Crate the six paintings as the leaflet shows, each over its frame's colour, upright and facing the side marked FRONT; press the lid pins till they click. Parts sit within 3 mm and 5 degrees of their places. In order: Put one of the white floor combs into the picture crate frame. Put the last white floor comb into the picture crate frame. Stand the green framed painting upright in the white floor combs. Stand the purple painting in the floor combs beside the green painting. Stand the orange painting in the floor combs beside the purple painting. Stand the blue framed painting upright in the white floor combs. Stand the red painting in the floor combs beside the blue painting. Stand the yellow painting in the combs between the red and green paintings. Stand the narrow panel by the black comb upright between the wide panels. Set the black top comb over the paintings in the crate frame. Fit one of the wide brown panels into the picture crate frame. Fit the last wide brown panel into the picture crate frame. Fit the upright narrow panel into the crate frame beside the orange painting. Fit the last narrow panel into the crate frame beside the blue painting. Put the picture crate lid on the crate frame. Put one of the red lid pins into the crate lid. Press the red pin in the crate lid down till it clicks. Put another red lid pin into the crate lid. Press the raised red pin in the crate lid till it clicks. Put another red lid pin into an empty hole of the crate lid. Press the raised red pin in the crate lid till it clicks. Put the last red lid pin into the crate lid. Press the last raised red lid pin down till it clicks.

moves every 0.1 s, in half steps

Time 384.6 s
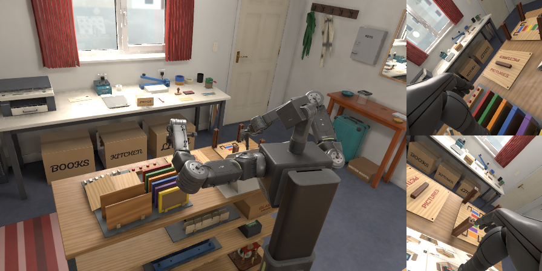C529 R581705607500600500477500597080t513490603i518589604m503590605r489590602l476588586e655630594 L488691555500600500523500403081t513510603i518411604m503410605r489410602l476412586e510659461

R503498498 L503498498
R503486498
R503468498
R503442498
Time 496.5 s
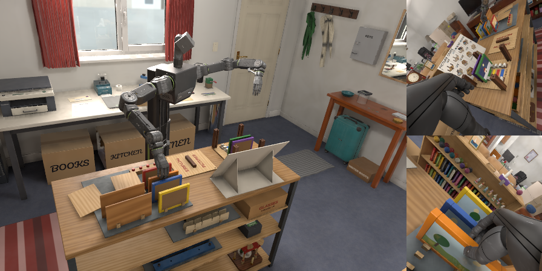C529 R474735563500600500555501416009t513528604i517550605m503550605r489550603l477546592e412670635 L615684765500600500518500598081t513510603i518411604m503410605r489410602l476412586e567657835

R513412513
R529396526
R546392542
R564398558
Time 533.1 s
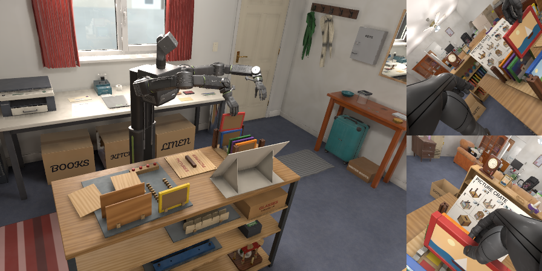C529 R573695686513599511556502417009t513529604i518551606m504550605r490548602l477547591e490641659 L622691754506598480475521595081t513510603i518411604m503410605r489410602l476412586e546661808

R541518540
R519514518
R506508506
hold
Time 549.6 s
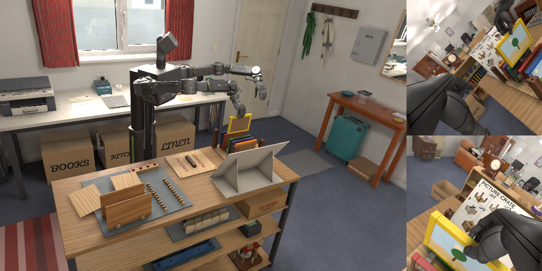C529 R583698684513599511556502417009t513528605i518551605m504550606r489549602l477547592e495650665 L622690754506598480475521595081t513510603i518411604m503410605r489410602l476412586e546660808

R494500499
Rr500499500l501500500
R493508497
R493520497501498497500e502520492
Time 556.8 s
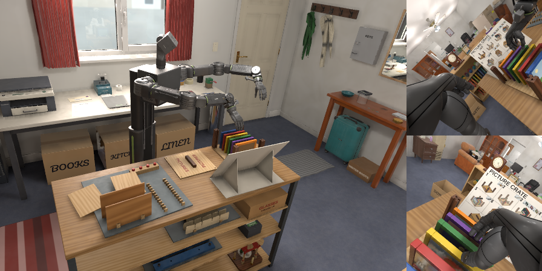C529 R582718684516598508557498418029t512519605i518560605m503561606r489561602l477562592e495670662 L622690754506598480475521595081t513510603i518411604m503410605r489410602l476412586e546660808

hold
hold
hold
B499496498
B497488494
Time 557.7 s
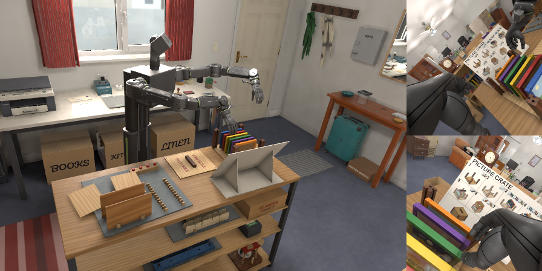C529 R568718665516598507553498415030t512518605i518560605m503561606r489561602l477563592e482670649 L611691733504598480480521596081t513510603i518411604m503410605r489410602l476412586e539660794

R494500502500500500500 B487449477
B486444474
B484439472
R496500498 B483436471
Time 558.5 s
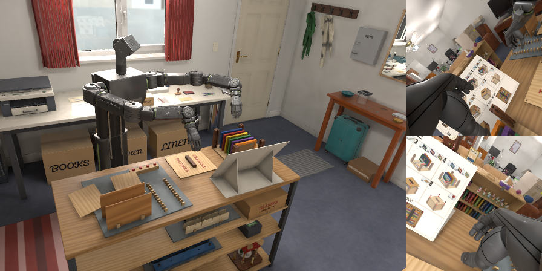C529 R511718606517598505538498407030t512518605i518560605m503561606r489561602l477563592e425670606 L565691665501598479497521598081t513510603i518411604m503410605r489410602l476412586e505660739

B484438471
B485442474
B486447476
B488452478
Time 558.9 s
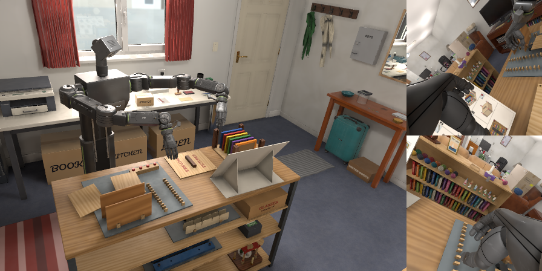C529 R482718582517598503530498405030t512518605i518560605m503561606r489561602l477563592e396670589 L540690637499598479505521598081t513510603i518411604m503410605r489410602l476412586e486660714

B490459481
B491467485
B493475489
B496483492
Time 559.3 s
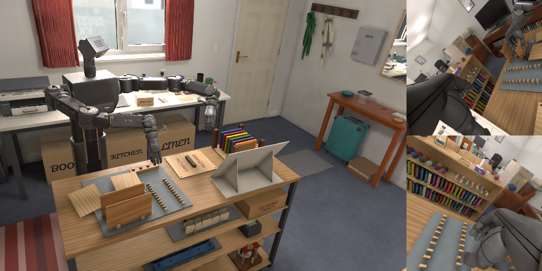C529 R465718571518598503526498404030t512518605i518560605m503561606r489561602l477563592e377670580 L525690623499598479509521597081t513510603i518411604m503410605r489410602l476412586e473660701

B499492496
hold
hold
hold
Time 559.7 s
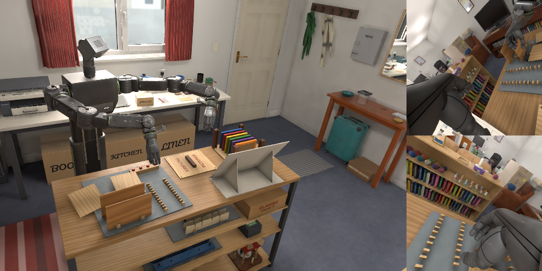C529 R465719570517599502526498403030t512518605i518560605m503561606r489561602l477563592e375670579 L526691622498598479509521597081t513510603i518411604m503410605r489410602l476412586e472660699

hold
hold
L492498498
hold
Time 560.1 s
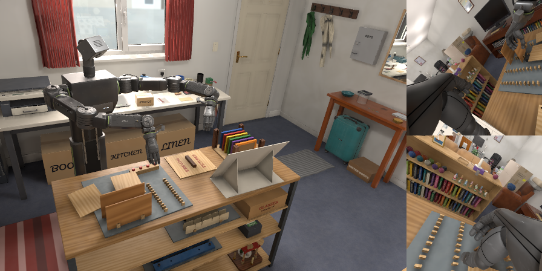C529 R464718570517598502526498403030t512518605i518560605m503561606r489561602l477563592e375670579 L525690622498598479509521597081t513510603i518411604m503410605r489410602l476412586e472660699

hold
hold
hold
hold
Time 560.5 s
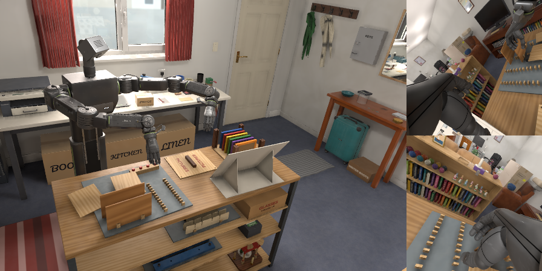C529 R464718570517598502526498403030t512518605i518560605m503561606r489561602l477563592e375670579 L525691622498598479509521597081t513510603i518411604m503410605r489410602l476412586e472660699

R489500498500492500500t500502500i500499500m500498500r500499500l500499500
R482502498501484502500t501504499m500498499r500497500l500497500
R473502496501474502500t501509498i500496499m500497499e466486463
R467502493501466502500t500502500i500499500m500499500e458478454
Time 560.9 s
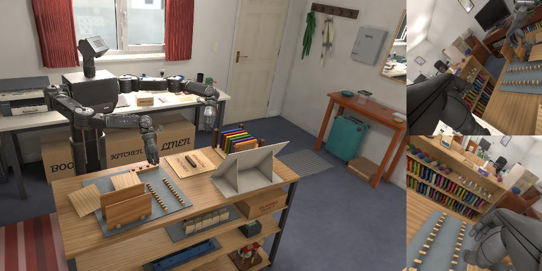C529 R462718570516599504535498406022t513524604i518558605m503558605r489558602l477560592e372670576 L525690622498598479509521597081t513510603i518411604m503410605r489410602l476412586e472660699

R460502490502458503500t500505499i500497500m500498500e453476450
R455504489503452505500t500497501i500500501m500499501e443482446
R453504490503450505500m500499500
R453504490503448505500t500496501
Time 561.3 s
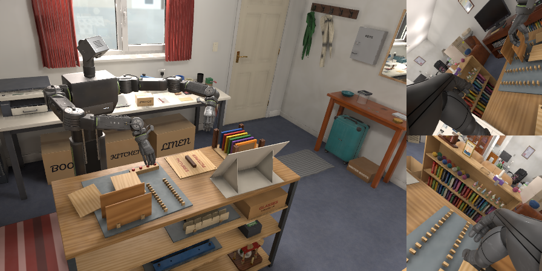C529 R455719568512599509557500418022t513522604i518558606m503557605r489558602l477560592e363667567 L525690622498598479509521597081t513510603i518411604m503410605r489410602l476412586e472660699

R455502489502448503500e444508458
R453502490502448503500
R453504490502448503500
R453504490503448505500
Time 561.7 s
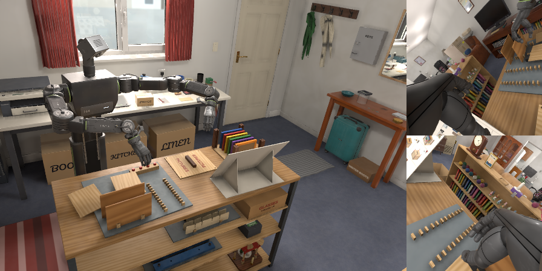C529 R448719567507599513578503438024t513521605i518558606m503557605r489558602l477560592e353668560 L525690622498598479509521597081t513510603i518411604m503410605r489410602l476412586e472659699

R455504489503448505500
R455504489504448502500
R451508487504450499500
R445514486505450497500
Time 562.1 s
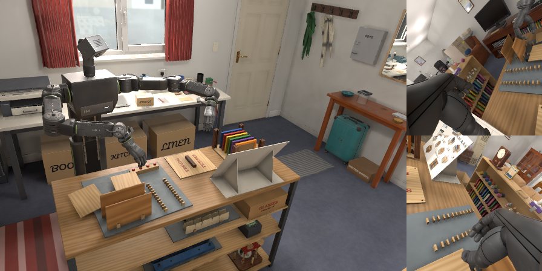C529 R441720565501599516593505462024t513521605i518558606m503557605r489558602l477560592e345670556 L525691622498598479509521597081t513510603i518411604m503410605r489410602l476412586e472659699

R435522481507454493500
R427532476508456487500
R417544471512456482500
R410552465514458477500
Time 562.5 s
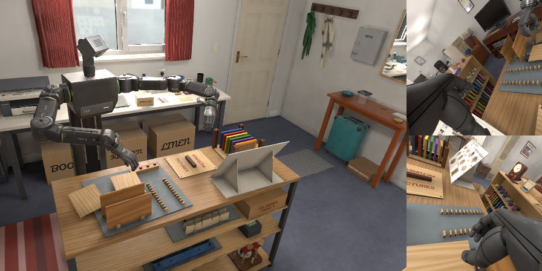C529 R430725561503598522599500487024t513521605i518558606m503557605r489558602l477560592e333675552 L525690622498598479509521597081t513510603i518411604m503410605r489410602l476412586e472659699

R407556463514460474500
R407558463514462470500
R413558469510464467500
R421558475504464466500
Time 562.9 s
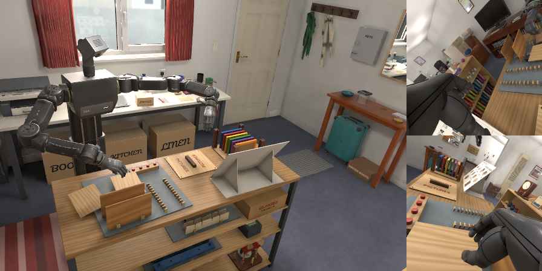C529 R416734556513594530598484507024t513521605i518558606m503557605r489558602l477560592e317686553 L525690622498598479509521597081t513510603i518411604m503410605r489410602l476412586e472659699

R434556483498468463500
R443556489492470462500
R450554497488474460500e453556523
R455554501484476458500e458556527
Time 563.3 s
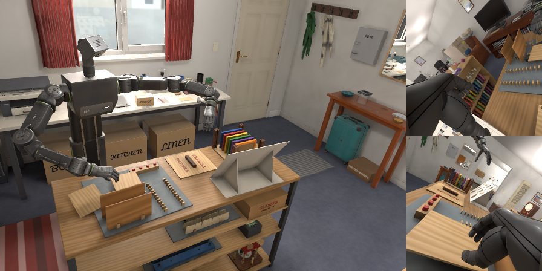C529 R408742555528591530591465524024t513521605i518558606m503557605r489558602l477560592e307696557 L525690622498598479509521597081t513510603i518411604m503410605r489410602l476412586e472660699

R460556500484478458500e466556529
R464558500485480459500
R469560501488484467500
R478562503491488475500
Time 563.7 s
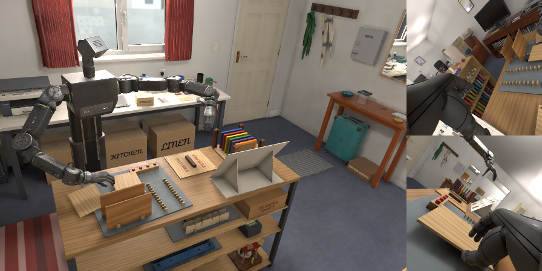C529 R403751555543586527579449536024t513521605i518558606m503557605r489558602l477560592e303706562 L525690622498598479509521597081t513510603i518411604m503410605r489410602l476412586e472660699

R485556503494492483500
R492550503
R494534502
hold
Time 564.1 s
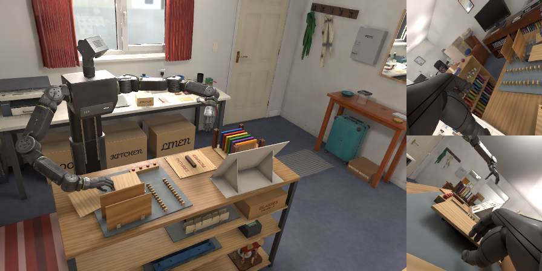C529 R402758555547584526575446539024t513521605i518558606m503557605r489558602l477560592e304711565 L525690622498598479509521597081t513510603i518411604m503410605r489410602l476412586e472660698

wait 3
R498502501
hold
hold
R500504500
hold
